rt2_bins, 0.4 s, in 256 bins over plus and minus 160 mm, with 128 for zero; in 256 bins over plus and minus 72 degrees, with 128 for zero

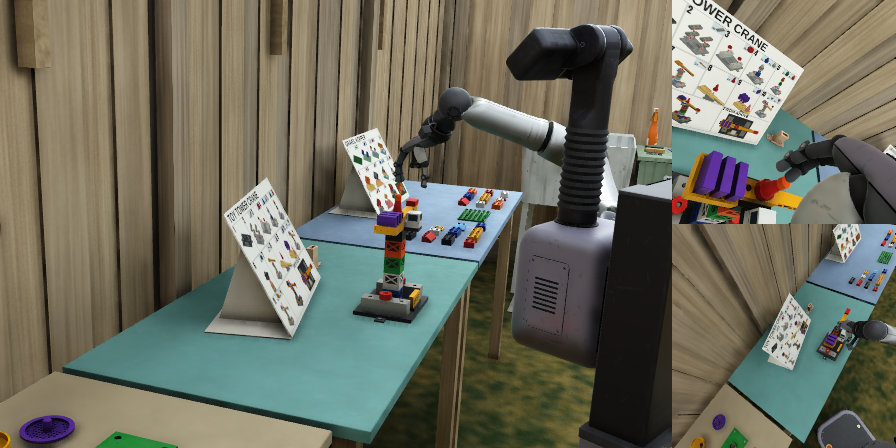R 544 -185 328, 1 0 -100, 100 -8 1, 59, tips 12 3 104, 20 76 106, 6 75 105, -8 34 55. Base. Camera -526 1132 651, 68 -69 -25, -70 -71 4

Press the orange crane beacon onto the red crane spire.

0 105 141 134 128 128 128 67 128 128 128 128 128 128 128 128 128 128 128 128 128 128 128
